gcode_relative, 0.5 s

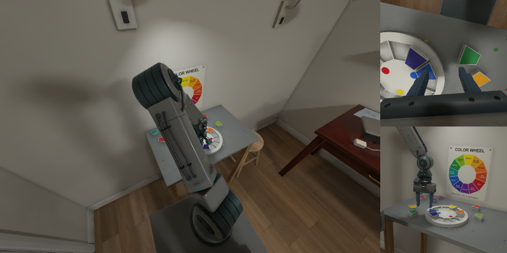R 420 -112 65, 1 0 -100, -35 94 0, 60. Base. Camera -3 118 750, 63 -28 -72, -40 -92 0

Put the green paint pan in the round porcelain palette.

G91 G1 X-33.1 Y45.3 Z-11.1 A0.0 B-0.2 C-17.8 S59.9
